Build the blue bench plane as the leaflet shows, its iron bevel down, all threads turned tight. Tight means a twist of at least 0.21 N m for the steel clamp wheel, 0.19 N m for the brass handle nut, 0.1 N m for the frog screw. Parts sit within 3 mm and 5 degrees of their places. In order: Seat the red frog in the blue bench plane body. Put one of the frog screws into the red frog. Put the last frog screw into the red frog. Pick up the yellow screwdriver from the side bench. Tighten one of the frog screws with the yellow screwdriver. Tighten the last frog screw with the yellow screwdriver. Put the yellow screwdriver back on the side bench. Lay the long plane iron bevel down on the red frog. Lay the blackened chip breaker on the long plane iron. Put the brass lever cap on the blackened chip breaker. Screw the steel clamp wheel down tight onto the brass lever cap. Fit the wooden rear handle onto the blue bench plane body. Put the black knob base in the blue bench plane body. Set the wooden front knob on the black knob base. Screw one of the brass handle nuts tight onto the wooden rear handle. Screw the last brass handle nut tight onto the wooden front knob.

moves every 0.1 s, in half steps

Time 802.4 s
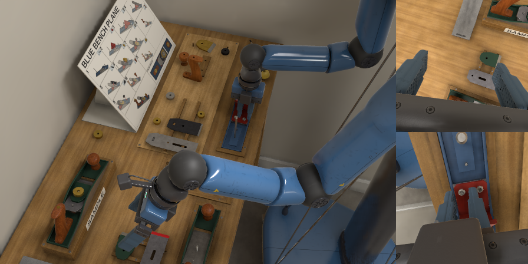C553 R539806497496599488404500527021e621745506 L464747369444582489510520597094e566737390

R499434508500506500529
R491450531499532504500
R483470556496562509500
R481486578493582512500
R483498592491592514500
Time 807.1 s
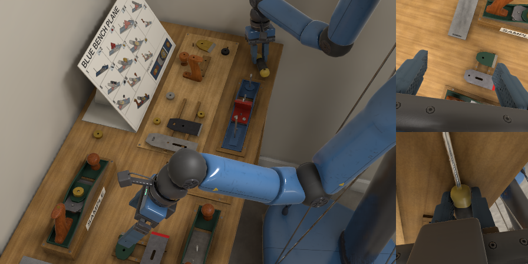C553 R556812564505597475598500520029e602745516 L463748373444582492514518597094e566737390

R472430489499502508500 L497518587513520500460
R445420477496502516500 L500520607517524500500
R426424464493500523500 L504520619519526501471
R416432451491498529500 L511522624519526501500
R412444439489496530500 L518520624520526499500
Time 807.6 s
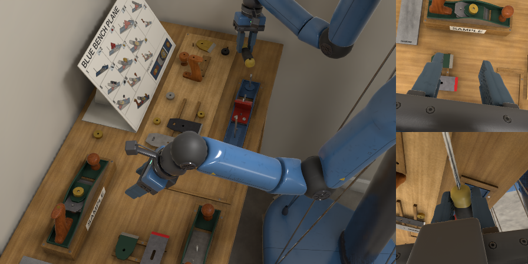C553 R541794556489595472597517520029e602745515 L464753401444582515533505594052e570739396

R411454430486496531500 L523516622522528498500
R412464422481496533500 L530516620522528498500
R415472415479494533500 L537514618520526497500
R419478410477496532500 L543510619521526495500
R423480405474498531500 L550510617523526496500
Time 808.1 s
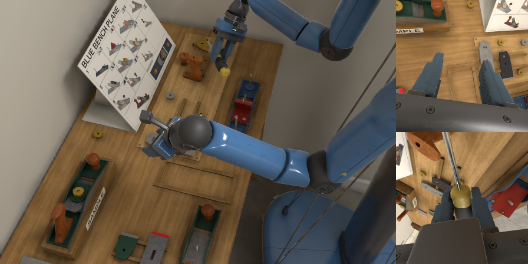C553 R515784532462580454585550518029e602745513 L474757437455577546557484580052e574741401

R426480402470500529500 L556508613523526496500
R431478399466502528500 L560506608522526493500
R436476397462506526500 L566504604522524491500
R439476396459510523500 L566502597522524491500
R445478396452516518500 L559500577517520494500
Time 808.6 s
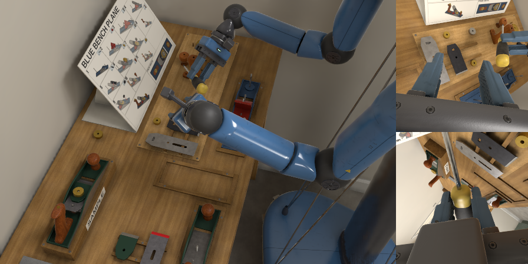C553 R497777504444550434571570493029e602745510 L491759466474567569572466561052e580742404

R452482401449520515500 L545498555513514494500
R462490419454520508500 L526498529508508496500
R472496443463518503500
R485500471478512500500
R496502492 L500498500
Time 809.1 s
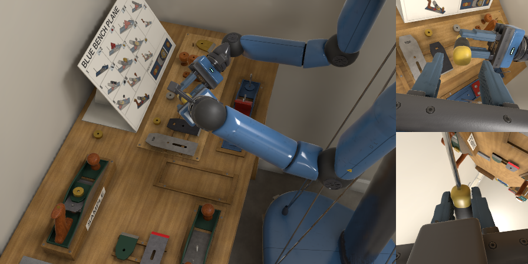C553 R489775488432525431564566461029e605746507 L496759471478564573574462555052e582743405

hold
hold
L496514518
L490530533
L486538542
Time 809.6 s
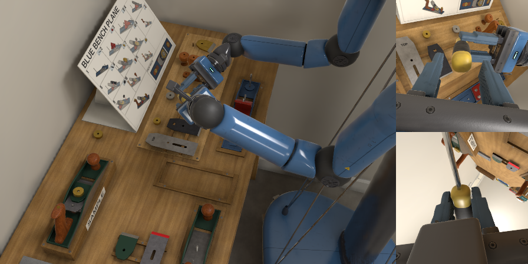C553 R489775488432525431564566461029e605746507 L495763476478564573574462555052e581742406

L485540546
L486540544498498499500
L490534537
L495518519
L500504504
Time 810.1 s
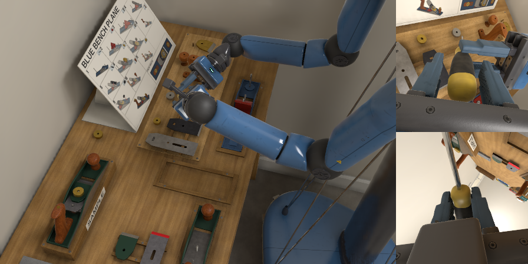C553 R489775488432525431564566461029e605746507 L492771485478565573573462556052e577741410

R501498498 L500498500
L501498498500500500460
L500498500500500500460
L500500500500500500460
hold
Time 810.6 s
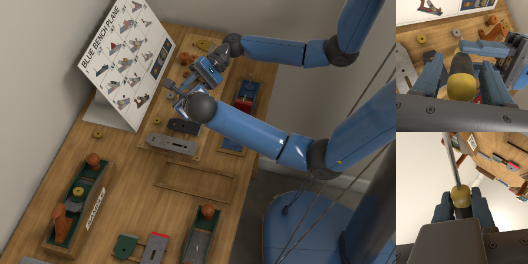C553 R489775488432525431564566461029e605746507 L492771485478565573573462556049e577741410

hold
L500498500500500500460
hold
R503500499501498498500
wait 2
R500500500501498498521
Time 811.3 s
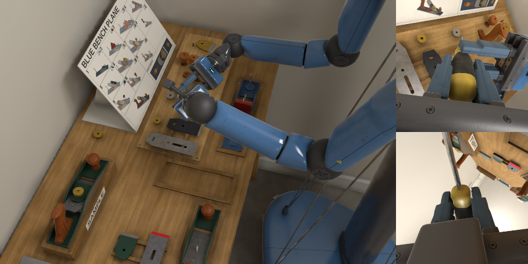C553 R489775488432525431563567461028e605746507 L492771485478565573573461557030e577741410

hold
hold
hold
R500500500500500500500
hold
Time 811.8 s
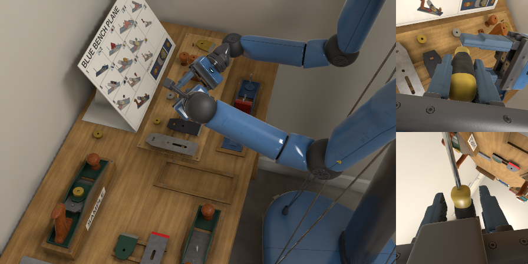C553 R489775488432525431564566461049e605746507 L492771485478565573574462556030e577741410

R512496509
R527488525
R541484543 L513498505497504501500
R550482559 L532498516489512502500
R541490577 L555498529477522504500
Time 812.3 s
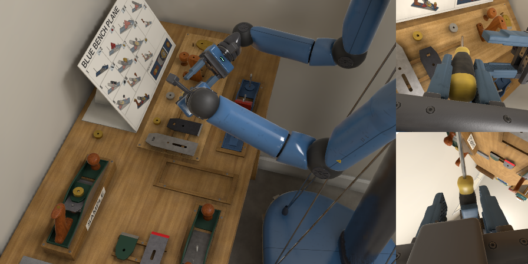C553 R499772499432525431564566461049e610746506 L496771487482569570577466554030e578741411

R519504597 L578494538466530504500
R502514610 L594490535459534506500
R498514614 L599486526454534508500
R501510605 L601480516452532510500
R506506581 L600468506451528511500
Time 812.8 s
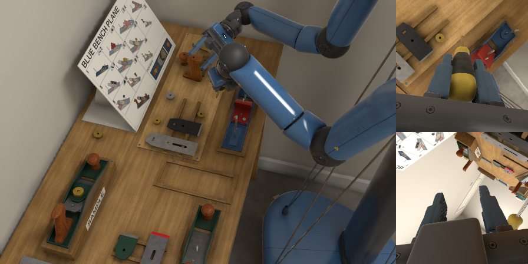C553 R500775527432525431564566461049e600745515 L522767494492592539593492536030e581740418

R507502550 L590470500452522510500
R506498519 L570482501452514501500
L539498510459508495500
R498500499 L506516519470504489500
L491520518483502489500
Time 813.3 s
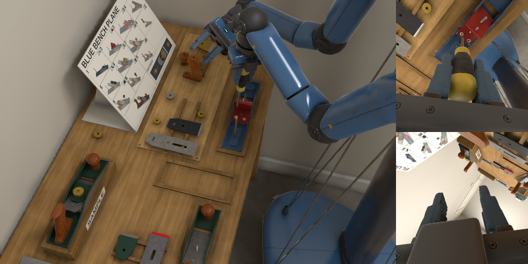C553 R501775532432525431564566461049e598744518 L534766497497600505596502527030e580735432

L493510508493500495500
hold
hold
hold
hold
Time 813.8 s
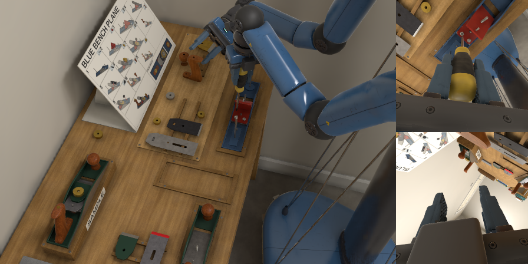C553 R501775531432525431564566461049e598744518 L533767497497600503596502527030e579734434

L497518503497500497500
L494534504495500496500
L494532504497500497500
L497522503498500499500
L500516500
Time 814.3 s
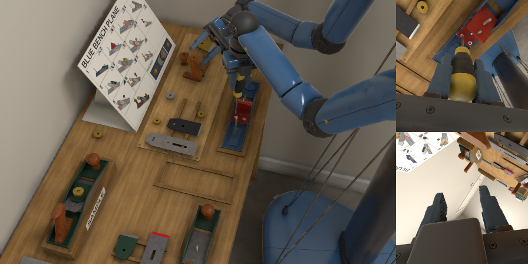C553 R501775532432525431564566461049e598744518 L532774498500600500596500527030e578734435

L501510498500500500500
L501504498
L500504500
hold
hold
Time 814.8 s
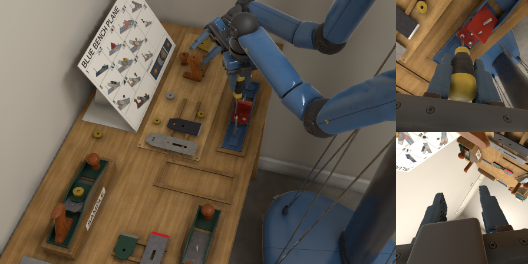C553 R501775532432525431564566461049e598744518 L532775498500600500596500527030e578733435

L500506500500548500500
L500506500500598500500
L500506500500614500500
L500506500500616500500
L500506500500616500500
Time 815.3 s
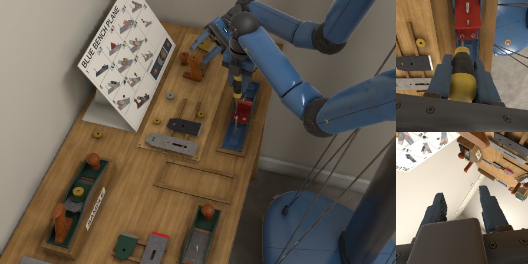C553 R501775532432525431564566461049e598744518 L532775498500600500581500442030e578733435

L500506500500616500500
L502508501500616500500
L502508501500616500500
L502506501500616500500
L500506500500616500500
